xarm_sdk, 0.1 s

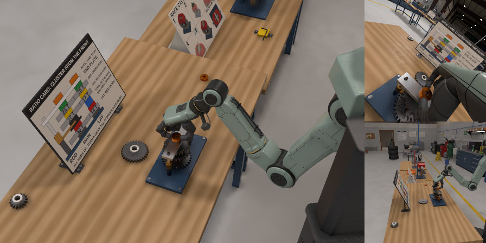R 360 442 138, 0 1 -100, 31 95 1, 16, tips 23 32 129, 24 80 130, 8 54 77, -14 51 68. Base. Camera -743 547 1464, 66 -8 -75, -11 -99 0
arm.set_servo_cartesian([359.8, 441.6, 138.4, 179.7, -0.3, 161.8])
arm.set_gripper_position(120)
arm.move_thumb(23.4, 31.7, 128.6)
arm.move_index(24.4, 80.1, 130.1)
arm.move_middle(8.4, 54.0, 76.9)
arm.move_ring(-13.5, 51.4, 68.0)
base.move(0.0, 0.0, 0.0)

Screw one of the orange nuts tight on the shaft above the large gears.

arm.set_servo_cartesian([358.9, 441.8, 136.3, 179.7, -0.3, 140.8])
arm.set_gripper_position(8)
arm.move_thumb(25.4, 54.7, 118.6)
arm.move_index(27.3, 57.1, 118.1)
arm.move_middle(8.4, 54.0, 75.9)
arm.move_ring(-13.5, 50.6, 67.6)
